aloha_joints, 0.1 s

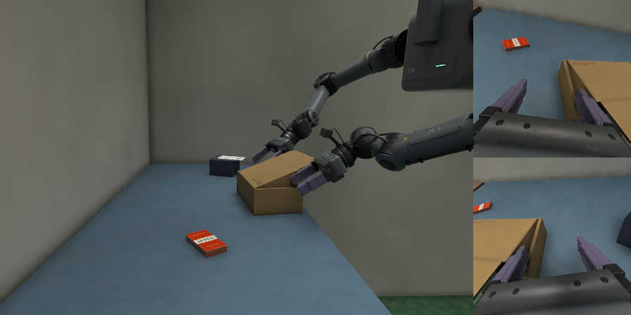R joints 57 57 -102 107 9 -32 -104, 551 -198 106, 76 31 -57, 37 -93 0, 93. L joints 40 42 -95 113 43 -62 -128, 497 126 106, 82 -5 -57, -6 -100 0, 93. Torso joints 488. Base. Camera 723 914 325, -6 -98 -18, -100 6 3
[0.705, 0.732, -1.662, 1.966, 0.748, -1.086, -2.237, 0.99, 0.996, 0.999, -1.772, 1.868, 0.155, -0.551, -1.808, 0.99, 0.488, 0.000, 0.000, 0.000]

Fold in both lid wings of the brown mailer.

[0.701, 0.746, -1.656, 1.979, 0.731, -1.081, -2.228, 1.00, 1.000, 1.006, -1.772, 1.869, 0.142, -0.542, -1.807, 1.00, 0.488, 0.000, 0.000, 0.000]
